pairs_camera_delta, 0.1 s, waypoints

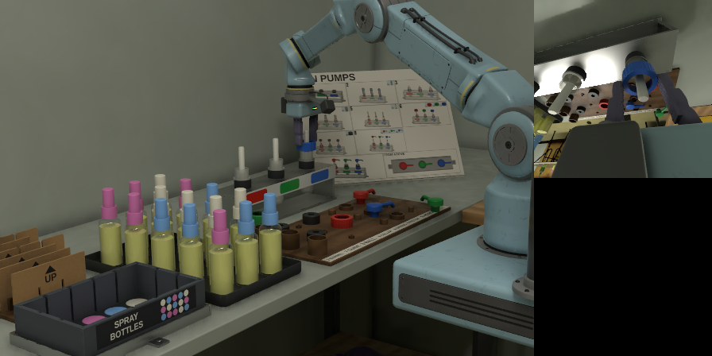R 75 -87 2006, 1 97 23, 62 -19 76, 44. Base. Camera 1298, -2 -97 -22

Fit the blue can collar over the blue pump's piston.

position x=+0 y=+3 z=+1 rotation rx=+0.2 ry=-0.3 rz=+0.1 grip=-3 | base forward=+0 left=+0 turn_left=+0.0
